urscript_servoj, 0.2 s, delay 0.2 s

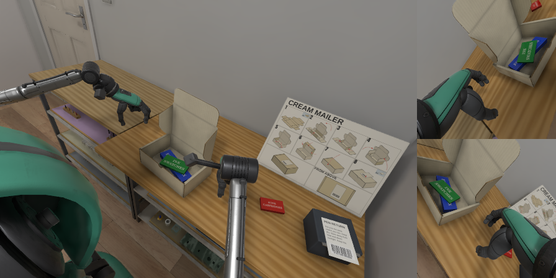R joints 13 46 -12 123 46 -71 5, 468 -210 882, 5 2 -100, 89 46 5, 59, tips 15 10 124, 24 83 125, 6 83 125, -10 40 66, -21 39 60. L joints 17 49 -15 119 51 -69 3, 478 218 883, 4 -2 -100, -87 49 -4, 68, tips 15 -5 124, 24 -88 126, 6 -88 125, -10 -40 66, -21 -39 59. Torso joints 257. Base. Camera 96 -361 1354, 67 41 -62, 60 -79 14
servoj([0.2356, 0.7961, -0.2070, 2.1393, 0.8064, -1.2357, 0.0910]) # right
rq_move(100) # right
set_thumb([0.015, 0.010, 0.124]) # right
set_index([0.024, 0.083, 0.125]) # right
set_middle([0.006, 0.083, 0.125]) # right
set_ring([-0.010, 0.040, 0.066]) # right
set_little([-0.021, 0.039, 0.060]) # right
servoj([0.2980, 0.8550, -0.2533, 2.0810, 0.8932, -1.1994, 0.0508]) # left
rq_move(74) # left
set_thumb([0.015, -0.005, 0.124]) # left
set_index([0.024, -0.088, 0.126]) # left
set_middle([0.006, -0.088, 0.125]) # left
set_ring([-0.010, -0.040, 0.066]) # left
set_little([-0.021, -0.039, 0.059]) # left
set_torso([0.257])
set_base([0.000, 0.000, 0.0000])

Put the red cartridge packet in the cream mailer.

servoj([0.3749, 0.7998, -0.2202, 1.8432, 0.9544, -1.1845, -0.1468]) # right
rq_move(59) # right
set_thumb([0.015, 0.002, 0.124]) # right
set_index([0.024, 0.091, 0.125]) # right
set_middle([0.006, 0.091, 0.125]) # right
servoj([0.2962, 0.8550, -0.2530, 2.0824, 0.8920, -1.1995, 0.0524]) # left
set_middle([0.007, -0.089, 0.125]) # left
set_ring([-0.010, -0.040, 0.065]) # left
